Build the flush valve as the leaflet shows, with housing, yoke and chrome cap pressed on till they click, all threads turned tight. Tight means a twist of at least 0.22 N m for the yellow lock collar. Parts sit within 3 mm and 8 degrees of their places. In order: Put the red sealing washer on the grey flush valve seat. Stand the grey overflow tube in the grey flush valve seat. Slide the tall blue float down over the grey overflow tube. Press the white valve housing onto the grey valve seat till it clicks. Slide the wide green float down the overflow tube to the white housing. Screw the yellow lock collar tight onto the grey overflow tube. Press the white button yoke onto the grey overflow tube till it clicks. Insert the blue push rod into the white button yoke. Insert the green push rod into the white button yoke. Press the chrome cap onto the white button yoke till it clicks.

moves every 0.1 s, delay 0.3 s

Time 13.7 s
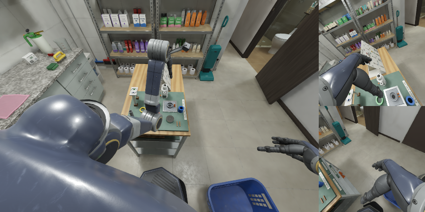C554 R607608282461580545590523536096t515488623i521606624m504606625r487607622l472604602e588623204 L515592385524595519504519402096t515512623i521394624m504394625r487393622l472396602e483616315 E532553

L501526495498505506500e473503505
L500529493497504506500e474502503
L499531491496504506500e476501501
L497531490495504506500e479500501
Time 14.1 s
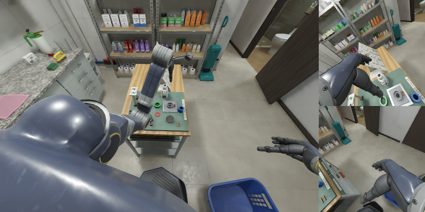C554 R607608282461580545590523536096t515488623i521606624m504606625r487607622l472604602e588623204 L517599384516597518495520402096t515512623i521394624m504394625r487393622l472396602e472618317 E532553

L496531489494504505500e481500500
L495529489494503504500e484500500
L495526489494502503500e487500500
L495523490495502503500e490499500
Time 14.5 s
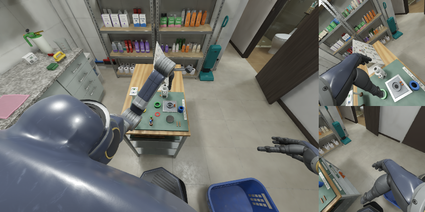C554 R607608282461580545590523536096t515488623i521606624m504606625r487607622l472604602e588623204 L517612380507599512487513402096t515512623i521394624m504394625r487393622l472396602e460619317 E532553

L495518492496502502500e492498501
L496514493497501501500e495498502
L496509496498500501500e499498502
hold
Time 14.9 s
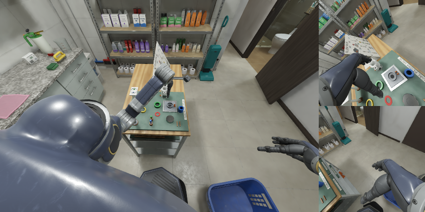C554 R607608282461580545590523536096t515488623i521606624m504606625r487607622l472604602e588623204 L515625375501600503482503402096t515512623i521394624m504394625r487393622l472396602e452620315 E532553

L498501499
hold
hold
hold
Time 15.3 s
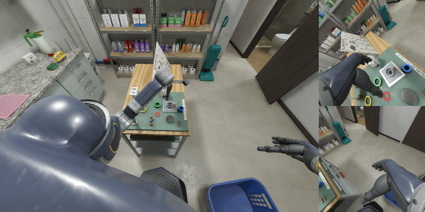C554 R607608282461580545590523536096t515488623i521606624m504606625r487607622l472604602e588623204 L514629373500600500482500402096t515512623i521394624m504394625r487393622l472396602e450620314 E532553

hold
hold
L497500499
hold
L497500499
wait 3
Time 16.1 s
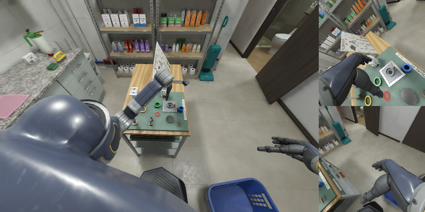C554 R607608282461580545590523536096t515488623i521606624m504606625r487607622l472604602e588623204 L514628373500600500482500402096t515512623i521394624m504394625r487393622l472396602e450620314 E532553

Li499500500m500508500r500503501
Li497500500m500530494r500525500l501510505
Li495500500m501552474r501555484l504540505
Li495500500m502550454r502558458l507562483
Lm502528458r502536448l506550456
Lr501511463l503522457
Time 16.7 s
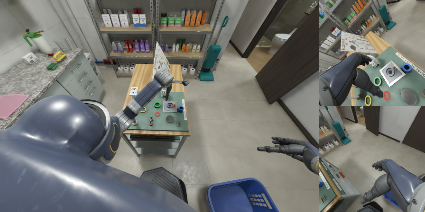C554 R607608282461580545590523536096t515488623i521606624m504606625r487607622l472604602e588623204 L514628373500600500482500402091t515512623i519394624m504417622r487411623l473403606e450620314 E532553

Ll500501478
Lr500499496l500499494
Ll501500498
Ll501500498
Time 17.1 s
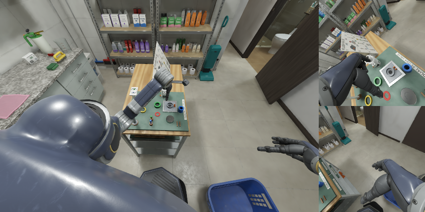C554 R607608282461580545590523536096t515488623i521606624m504606625r487607622l472604602e588623204 L514628373500600500482500402072t515512623i515395624m506456575r490460568l479462565e450620314 E532553

hold
Ll500500498
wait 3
L495506497t500498500i500504501
L492513495t500490501i500516501
L486524490t500487501i500517497
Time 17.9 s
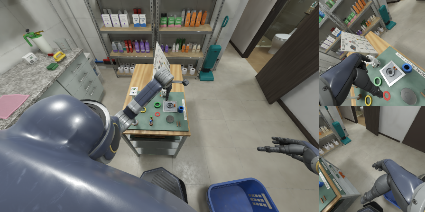C554 R607608282461580545590523536096t515488623i521606624m504606625r487607622l472604602e588623204 L514628373500600500482500402072t515512623i515395624m506456575r490459566l479461560e450620314 E532553

L481534486t500487498i500513492
L478541484t500488492i501512483
L476543483t500486484i501511487
L476543483t500490485i501510492
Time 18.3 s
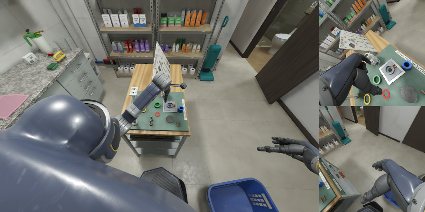C554 R607608282461580545590523536096t515488623i521606624m504606625r487607622l472604602e588623204 L510636370500600500482500402051t515501624i515412623m506456575r490459566l479461560e448627302 E532553

L478543483t501489490i501510498
L480541485t501489497i501511500
L483536487t502489499i501505500
L489526491t501493500i500500499
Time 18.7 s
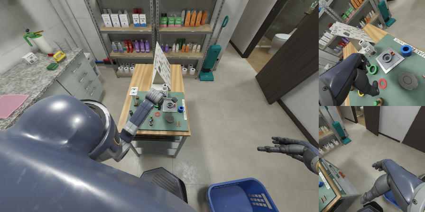C554 R607608282461580545590523536096t515488623i521606624m504606625r487607622l472604602e588623204 L500655363500600500482500402028t516485608i516426608m506456575r490459566l479461560e452635275 E532553

L494516496t500497498i501506497m500500498r500500499l500499498
L496508499t499503500i500503500m499500500r500501500l500500499
Lt500499500
L498500499i500500501m500500501
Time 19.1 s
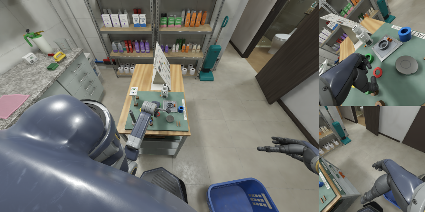C554 R607608283461580545590523536096t515488623i521606624m504606625r487607622l472604602e588623204 L495669359500600500482500402013t517473607i517433607m506456574r490459566l479461560e461635262 E532553

Lt501487496i502511495m500500498r500499498l501499499
L498501499t500498500i500499500m501500500r500499500l501500500
L498504499t500501501m500500501
L498509498i499494503r500500501l500500501
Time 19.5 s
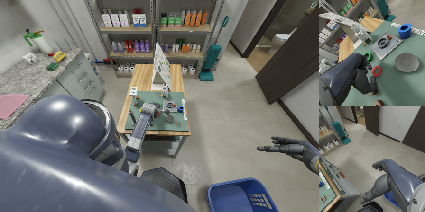C554 R607608283461580545590523536096t515488623i521606624m504606625r487607622l472604602e588623204 L494670359500600500482500402009t517471606i518437607m506457574r490460566l478461559e461635261 E532553

L498515498
L498519498
L498517499
L498512499
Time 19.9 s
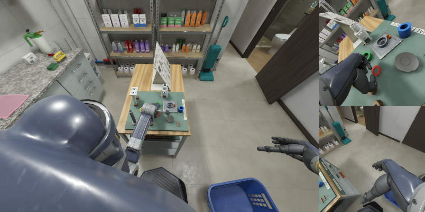C554 R607608283461580545590523536096t515488623i521606624m504606625r487607622l472604602e588623204 L494672359500600500482500402008t517469606i518436607m506457574r490459566l479461559e461635260 E532553

L498507499
L498503499
hold
L498501499
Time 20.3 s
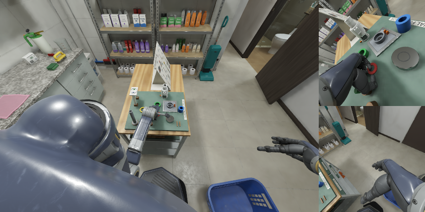C554 R607608283461580545590523536096t515488623i521606624m504606625r487607622l472604602e588623204 L494679358500600500482500402009t517470606i518436608m506457574r490459566l478461560e463634259 E532553

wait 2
Lt500495500i500505500
hold
Li500505500
Li501505500
Lt500499500i501505500
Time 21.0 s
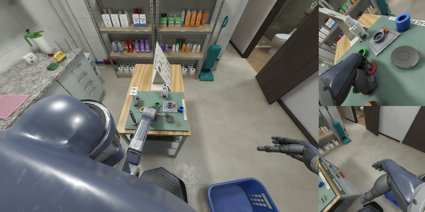C554 R607608283461580545590523536096t515488623i521606624m504606625r487607622l472604602e588623204 L494679358500600500482500402007t517469606i518437608m506457574r490459566l478461560e463634258 E532553

Lt500499500i501506500
Lt500498500i500500499
Lt500499500
L498502499t500500498i500503498m500500499r500500499l500500499
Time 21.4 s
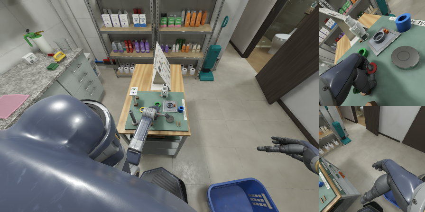C554 R607608283461580545590523536096t515488623i521606624m504606625r487607622l472604602e588623204 L494679358500600500482500402000t517465606i519443609m506457574r490459566l478461560e463634258 E532553

Lt501498498i501505498m500500497r500500497l501500497
L498502499i501505499
L498503499m500500497r500500497l501499497
Lm500500497r500500497
Lm500500497l500500498
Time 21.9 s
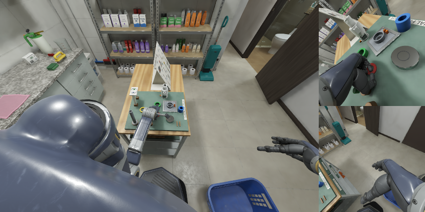C554 R607608283461580545590523536096t515488623i521606624m504606625r487607622l472604602e588623204 L494679358500600501482501402000t518465606i519445607m506457572r490460564l479461557e463634258 E532553

L499502499m500500497r500500497l500500498
L499502499499501500500
Lm500500497r500499498l500499498
hold
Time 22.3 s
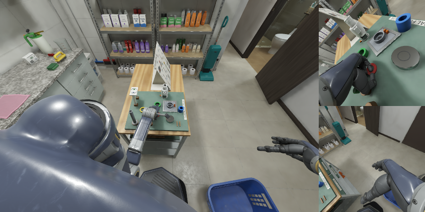C554 R607608283461580545590523536096t515488623i521606624m504606625r487607622l472604602e588623204 L494679359500600501482501402000t518465606i519445608m506457568r490460561l479460555e463634259 E532553

hold
Lm500499499r500499499
hold
hold
L499498500500500500500
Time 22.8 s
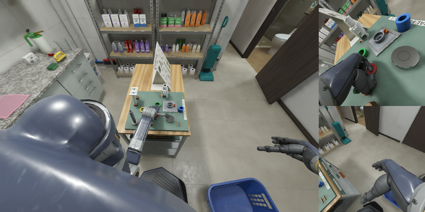C554 R607608283461580545590523536096t515488623i521606624m504606625r487607622l472604602e588623204 L494679359500600500482500402000t518465606i519445608m506456565r490458558l478459553e463634259 E532553

L502494501
L509488507500500500500t500496498i500503499
L517483513
L525482521500499500500
L532482526499498500500i501504498
L534483528t501495498
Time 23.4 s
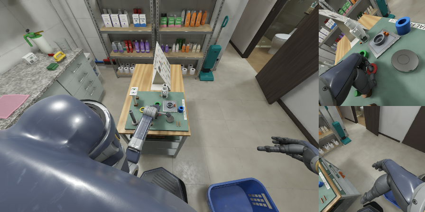C554 R607608283461580545590523536096t515488623i521606624m504606625r487607622l472604602e588623204 L496676360500600500482500402000t518465606i519445608m506456565r490458558l478459553e460635262 E532553

L534485526500498499500
L527493520
L519503514501499499500
L508509507
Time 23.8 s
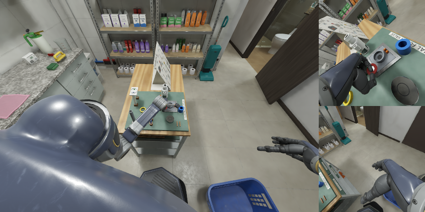C554 R607608283461580545590523536096t515488623i521606624m504606625r487607622l472604602e588623204 L510669371499600499483499401000t517465606i519445609m506456565r490458558l478459553e449632290 E532553

L501510502
hold
L498502499
hold
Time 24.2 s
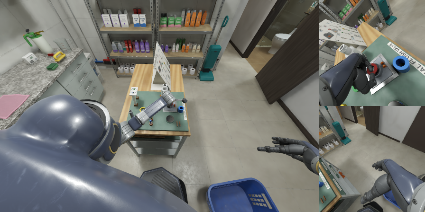C554 R607608282461580545590523536096t515488623i521606624m504606625r487607622l472604602e587623204 L520669377500600500485500401000t517464606i519445609m506456565r490458558l478459553e452628302 E532553

hold
hold
L497501500502500497500
L497503500504500495500
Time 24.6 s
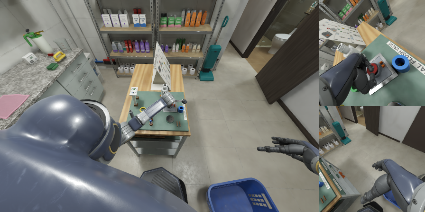C554 R607608282461580545590523536096t515488623i521606624m504606625r487607622l472604602e588623204 L520670377500600500485500401000t517464606i519445609m506456565r490458558l478459553e452628302 E532553

L498504500504500496500
L498504500502500497500
L498504500
L498505499
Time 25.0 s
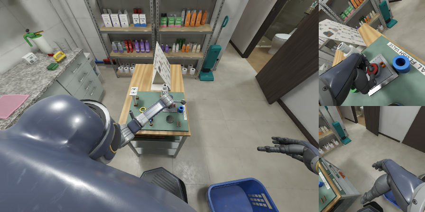C554 R607608282461580545590523536096t515488623i521606624m504606625r487607622l472604602e588623204 L520671378505600504486505401000t517464606i519445609m506456565r490458558l478459553e452629298 E532553

L498505499
L498505499
L498504499501500500500
L498505499
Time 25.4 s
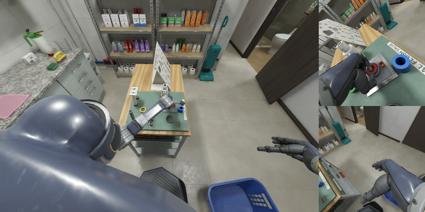C554 R607608282461580545590523536096t515488623i521606624m504606625r487607622l472604602e588623204 L520673378506600505486506401000t517464606i519445609m506456565r490458558l478459553e452630297 E532553

L498500500t501497500i501506497r500499499
L498499500499500500500
hold
hold
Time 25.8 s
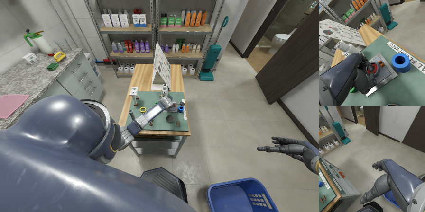C554 R607608283461580545590523536096t515488623i521606624m504606625r487607622l472604602e588623204 L520674378506600506486506401000t517464605i519444609m506456565r490458558l478459553e452630297 E532553

hold
hold
Lt500498499i500503498
Lt500499500i500501500
